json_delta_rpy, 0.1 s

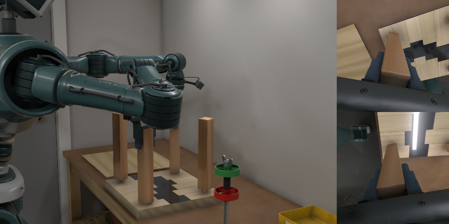R 354 -162 207, 1 -1 -100, 98 17 1, 34. L 553 37 204, 1 0 -100, -51 -86 0, 34. Base. Camera -154 -1319 549, 44 88 -20, 89 -45 0

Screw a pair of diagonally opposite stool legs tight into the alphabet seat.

{"right": {"rotation": {"roll": 0.2, "pitch": 0.0, "yaw": -11.9}, "grip": 0.25}, "left": {"position": {"x": -0.5, "y": -0.2, "z": -0.1}, "rotation": {"roll": 0.1, "pitch": 0.1, "yaw": -11.9}, "grip": 0.25}}
